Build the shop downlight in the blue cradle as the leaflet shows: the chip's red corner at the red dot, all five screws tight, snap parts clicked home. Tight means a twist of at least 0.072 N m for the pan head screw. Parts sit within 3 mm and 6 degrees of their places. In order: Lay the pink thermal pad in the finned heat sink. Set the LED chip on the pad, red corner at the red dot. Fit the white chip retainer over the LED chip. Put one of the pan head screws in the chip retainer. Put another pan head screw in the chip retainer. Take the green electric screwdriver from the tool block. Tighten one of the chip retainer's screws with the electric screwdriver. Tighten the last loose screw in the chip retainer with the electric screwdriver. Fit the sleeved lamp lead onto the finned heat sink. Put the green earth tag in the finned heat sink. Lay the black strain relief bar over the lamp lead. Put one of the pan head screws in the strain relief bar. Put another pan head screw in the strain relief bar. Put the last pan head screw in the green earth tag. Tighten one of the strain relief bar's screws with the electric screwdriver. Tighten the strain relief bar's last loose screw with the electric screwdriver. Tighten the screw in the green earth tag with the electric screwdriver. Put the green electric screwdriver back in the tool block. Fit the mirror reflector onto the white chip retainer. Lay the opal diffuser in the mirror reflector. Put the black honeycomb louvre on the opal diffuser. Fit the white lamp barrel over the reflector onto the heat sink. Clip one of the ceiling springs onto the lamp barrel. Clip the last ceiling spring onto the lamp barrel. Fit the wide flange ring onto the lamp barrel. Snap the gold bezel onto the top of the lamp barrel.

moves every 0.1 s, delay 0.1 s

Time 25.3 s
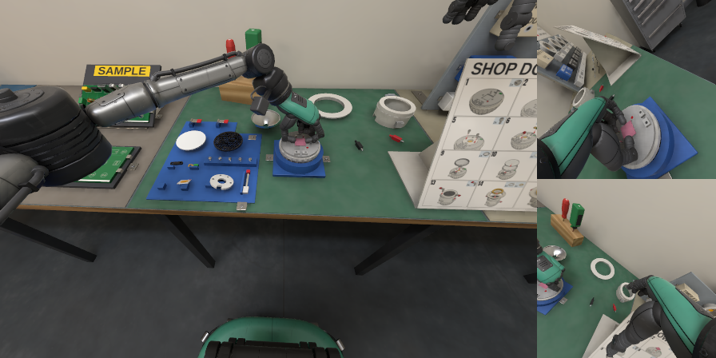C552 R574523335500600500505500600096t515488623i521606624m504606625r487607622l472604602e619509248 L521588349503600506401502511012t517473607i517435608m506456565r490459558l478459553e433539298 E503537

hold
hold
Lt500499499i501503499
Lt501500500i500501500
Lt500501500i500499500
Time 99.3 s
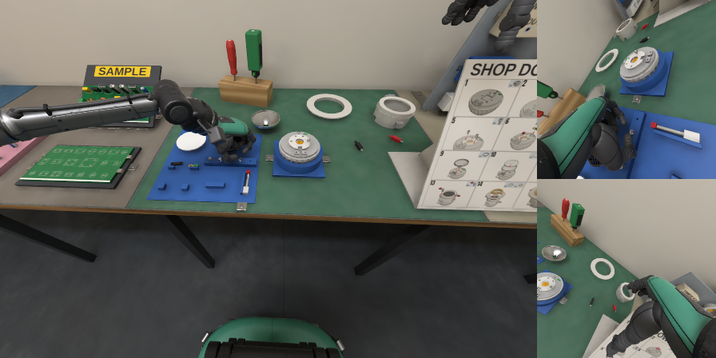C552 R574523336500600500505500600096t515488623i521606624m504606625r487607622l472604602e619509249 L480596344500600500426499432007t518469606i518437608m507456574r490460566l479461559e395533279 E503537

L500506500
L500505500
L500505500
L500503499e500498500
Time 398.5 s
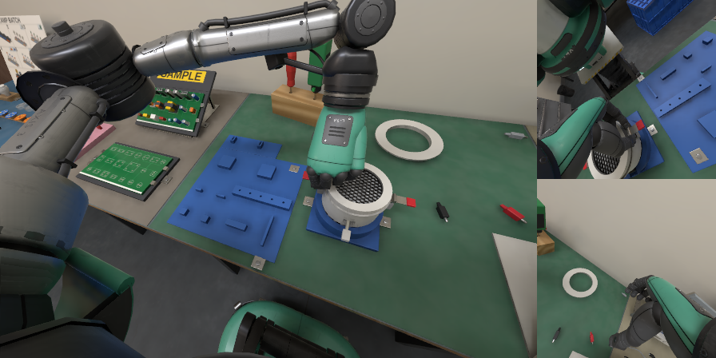C553 R604522305500600500536500593082t515499625i521595626m504595625r488595622l473592608e620513211 L518575305510598518533480592004t515467624i516441626m507455564r490458557l478459551e443526317 E522540

hold
L500499499499499500500
L499500498498499501500
L500501500495500502500
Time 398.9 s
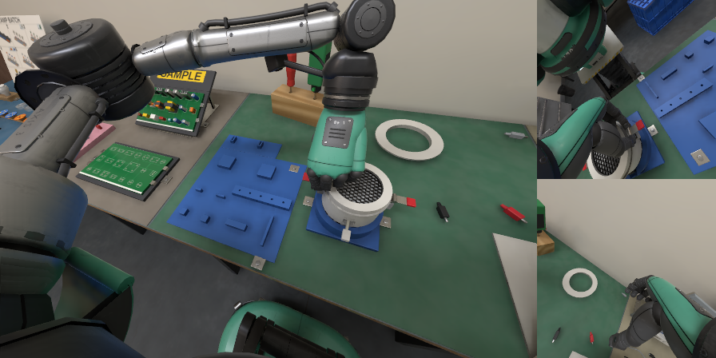C553 R604522305500600500536500593082t515499625i521595626m504595625r488595622l473592608e620513211 L518575304510598517532481593004t515467624i516441626m507455564r490458557l478459551e443526317 E522540

L501501502492501503500
L501502503491500503500
L501502503493500502500
L500502502496500501500
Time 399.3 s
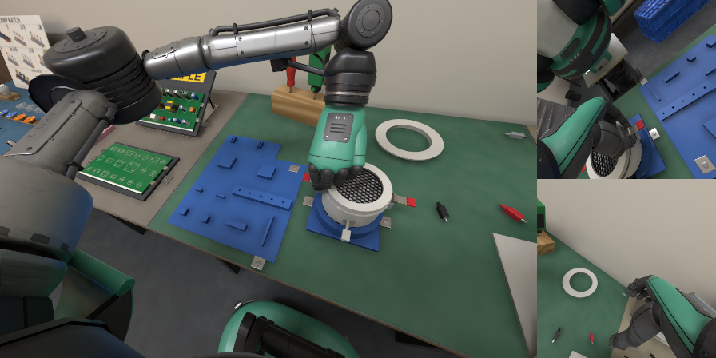C553 R604522305500600500536501593082t515499625i521595626m504595625r488595622l473592608e620513211 L518576305506600506533492594004t515467624i516441626m507455564r490458557l478459551e445528317 E522540

L500500500
hold
hold
hold
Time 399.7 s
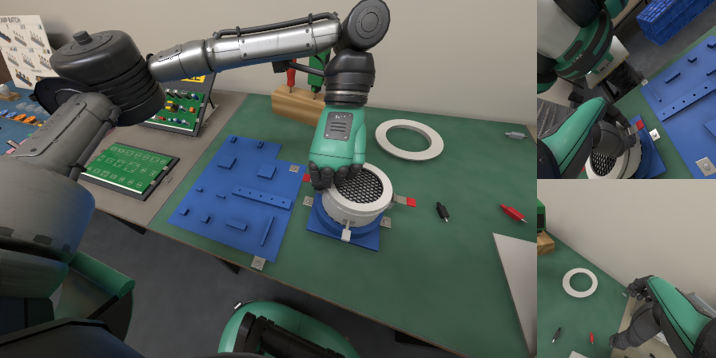C553 R604522305500600500536500593082t515499625i521595626m504595625r488595622l473592608e620513211 L518576305506600505533494594004t515467624i516441626m507455564r490458557l478459551e445529317 E522540

L500502500499500501500
L500504501497500501500
L501506501496500502500
L501505501497500501500
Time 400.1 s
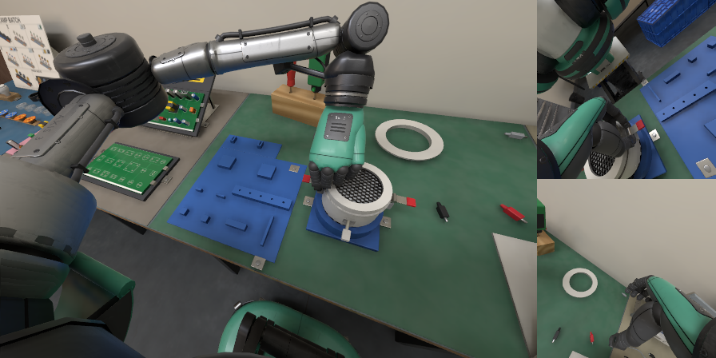C553 R604522305500600500536500593082t515499625i521595626m504595625r488595622l473592608e620513211 L518578305504600501533497594004t515467624i516441626m507455564r490458557l478459551e446530317 E522540

hold
hold
hold
hold
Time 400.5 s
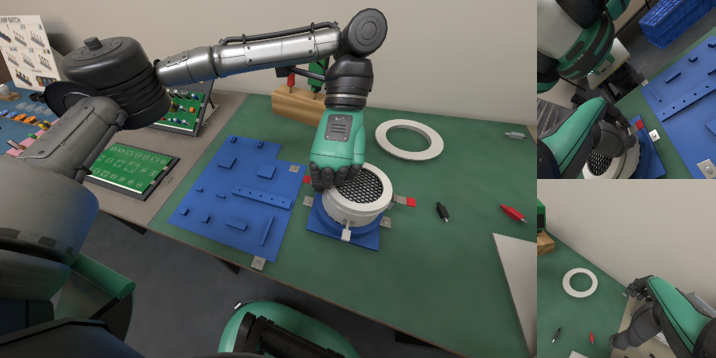C553 R604522305500600500536500593082t515499625i521595626m504595625r488595622l473592608e620513211 L518578305504600500533498594004t515467624i516441626m507455564r490458557l478459551e447530318 E522540

Lt500496499i501505499
Lt500501500i500501500
Li500499500
Lt500501500i500498500
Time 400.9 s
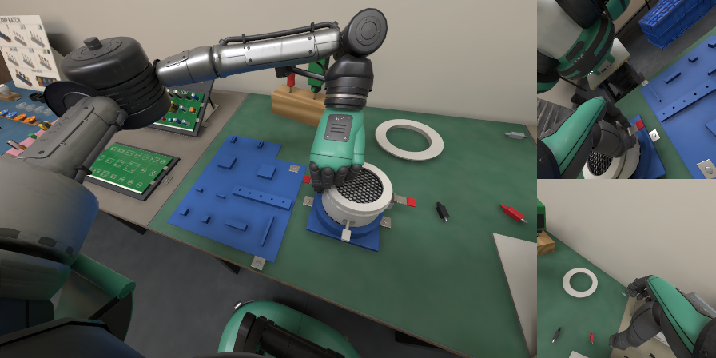C553 R604522305500600500536500593082t515499625i521595626m504595625r488595622l473592608e620513211 L518578305504600500533498594005t515468625i516440626m507455563r490458557l478459551e447530318 E522540

Lt500502500i500498500
Lt500503500i499497500
Lt500508500i499492499m500500502r500501502l500501501
Lt500505500m500503504r501503503l501502505
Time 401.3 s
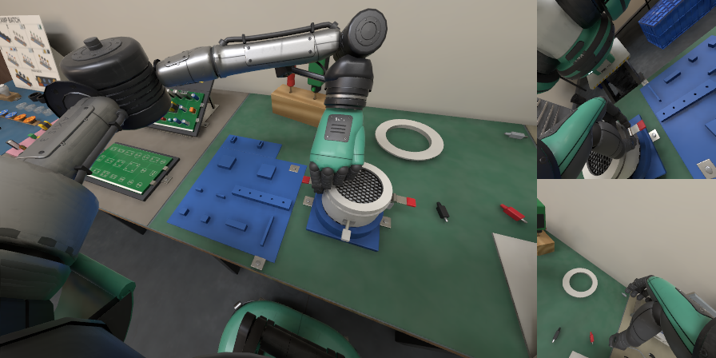C553 R604522305500600500536500593082t515498625i521595626m504595625r488595622l473592608e620513211 L518579305504600500533498594011t515472625i515436626m507455564r490459557l478459552e447530318 E522540

Lt500502500i500496500m500501507r500501506l500501504
Lm500500504r500500505
Li500501500m500500502r500500503l500500502
Lm500500502r500500502
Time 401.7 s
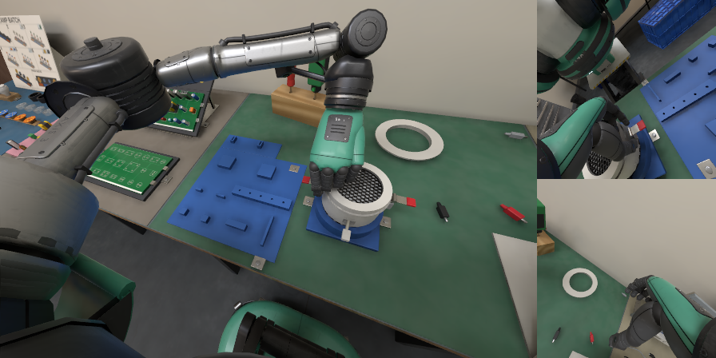C553 R604522305500600500536500593082t515499625i521595626m504595625r488595622l473592608e620513211 L518579305504600500533498594015t515474625i515432626m507457570r490460563l478460556e447530318 E522540

Lr500500502
Lm500500502r500500502l500500502
Lm499500502
Lm499500502
Lm500500502l501500501
L500499500m500499502
L500494500
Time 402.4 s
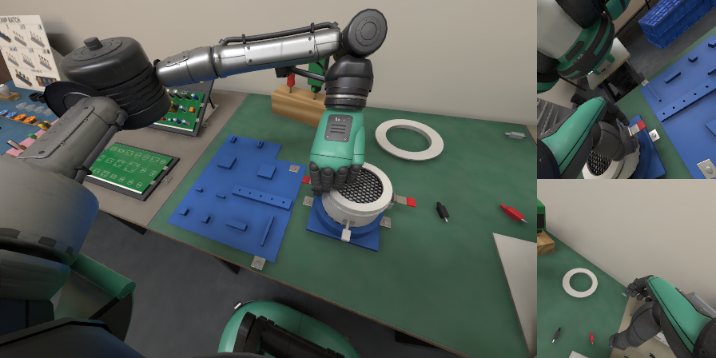C553 R604522305500600500536500593082t515499625i521595626m504595625r488595622l473592608e620513211 L518578305504600500533498594015t515474625i515432625m506457573r490460566l479460559e447530318 E522540

L500487500l500501501
L499481500e500489499
L499479499
L500481500
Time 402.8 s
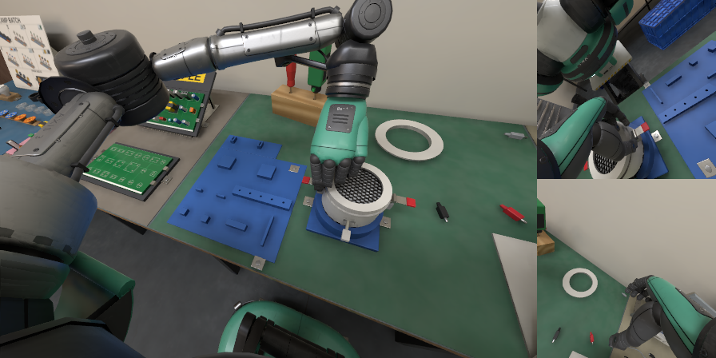C553 R604522305500600500536500593082t515498625i521595626m504595625r488595622l473592608e620513211 L518572306504600500533498594015t515474625i515432625m506457574r490460566l478461560e447528317 E522540

L500487499
L500494500
L500498500
hold
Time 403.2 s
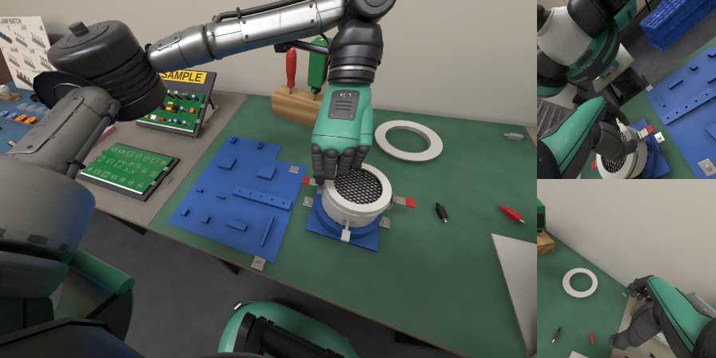C553 R604523305500600500536501593082t515499625i521595626m504595625r488595622l473592608e620514211 L518569306504600500533498594015t515474625i515432625m506456574r490460566l478461560e447526317 E522540

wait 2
Lt500501500i500499501m500500501
Lt500509501i500489502m499499511
Lt500522502i503477502m498487534
Lt500532500i506470499m498456547
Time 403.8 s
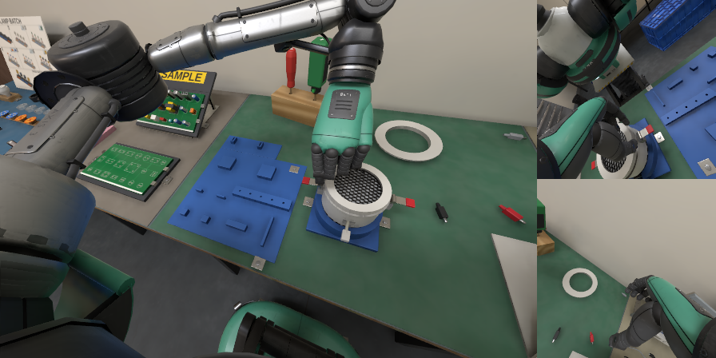C553 R604522305500600500536500593082t515499625i521595626m504595625r488595622l473592608e621514211 L518569306504600500533498594024t515479625i515424627m506457582r490460566l478461560e447526317 E522540

Lt500528497i506476497m499443537
Lt500517496i506486496m502458516
Lt500507498m502475501
Li502497499m502490499
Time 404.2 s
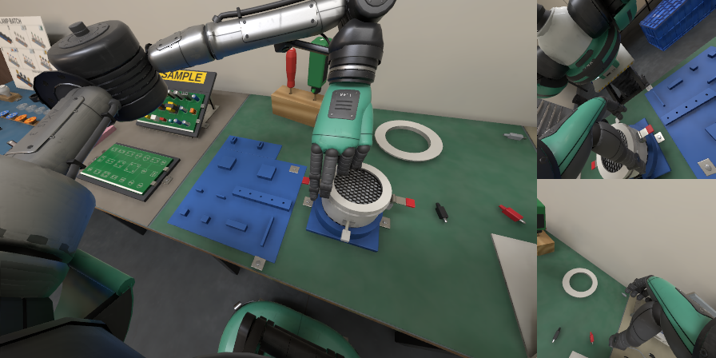C553 R604523305500600500536500593082t515499625i521595626m504595625r488595622l473592608e621514211 L518569306504600500533498594096t515511623i522397625m505402626r490460566l478461560e447526317 E522540

hold
hold
L502487501499498500500t500495501i500505500m500506500
L504476503499495500500t500489502i500511501m500512500
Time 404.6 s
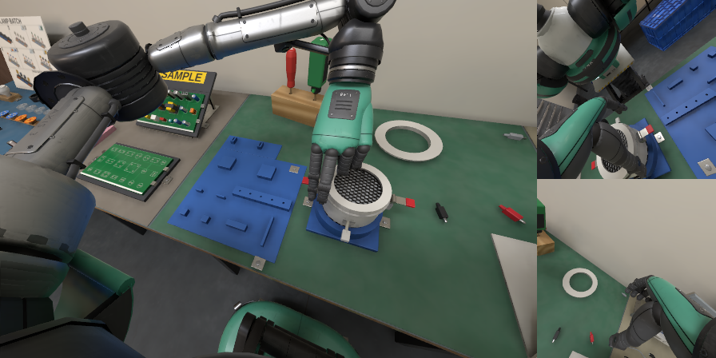C553 R604523305500600500536500593082t515499625i521595626m504595625r488595622l473592608e621514211 L518569306504600500533499594096t515512623i523396625m507394625r490460566l478461560e447526317 E522540

L509478508500489501500t500488501i500510500m500512500
L514489512500484501500t500487500m500512500e505492499
L517496515500481500500t500490500i500506499m500512500
L518498516500480500500t500489500i500510500m500512500
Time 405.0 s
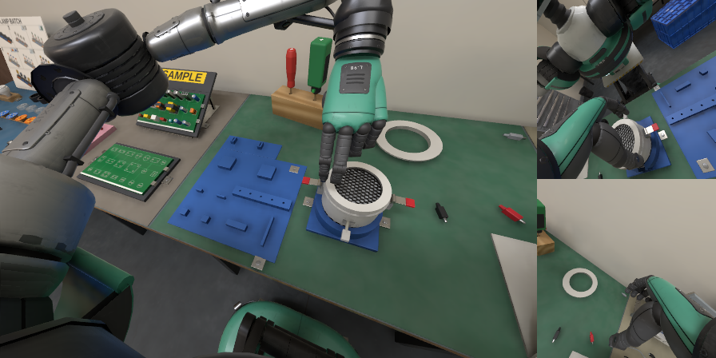C553 R604522305500600500536500593082t515498625i521595626m504595625r488595622l473592608e621514211 L522562309503600500520499598075t515498625i523408626m506408625r490460566l478461560e449524317 E522540

L518500516500479500500t500488500i500511500m500512500
L517500515500479500500i500510500m500505500
L517500515500480500500t500498500i500504500m500504500
L517500515500480500500t500498500i500504500e505496500
